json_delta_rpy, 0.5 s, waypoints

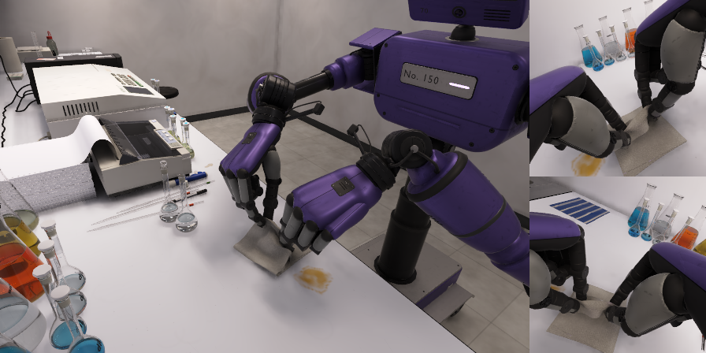R 866 42 75, -4 34 -94, 99 17 2, 0, tips 28 72 215, 29 97 217, 11 79 110, -18 75 98, -39 73 89. L 846 128 59, 17 -33 -93, -99 -4 -16, 0, tips 26 -67 218, 29 -92 220, 11 -77 112, -17 -72 100, -38 -72 90. Camera 1256 593 583, -50 -71 -50, -83 56 4

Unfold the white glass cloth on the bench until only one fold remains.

{"right": {"position": {"x": 13.5, "y": 1.0, "z": 17.2}, "rotation": {"roll": 0.0, "pitch": 0.3, "yaw": 0.1}, "thumb": {"thumb_x": 2.3, "thumb_y": 23.8, "thumb_z": -9.3}, "index": {"index_x": 4.4, "index_y": -25.1, "index_z": -10.2}, "middle": {"middle_x": -0.1, "middle_y": 0.2, "middle_z": 0.2}, "ring": {"ring_x": 0.0, "ring_y": -0.2, "ring_z": 0.3}, "little": {"little_x": 0.7, "little_y": 0.0, "little_z": -0.1}}, "left": {"position": {"x": 15.1, "y": 1.9, "z": 28.5}, "rotation": {"roll": -0.2, "pitch": 2.7, "yaw": -0.4}, "thumb": {"thumb_x": 3.8, "thumb_y": -36.2, "thumb_z": -13.9}, "index": {"index_x": 6.9, "index_y": 36.3, "index_z": -15.8}, "middle": {"middle_x": 0.0, "middle_y": -1.4, "middle_z": -1.7}, "ring": {"ring_x": 0.0, "ring_y": -3.0, "ring_z": -2.0}, "little": {"little_x": 0.3, "little_y": -1.6, "little_z": -1.0}}}
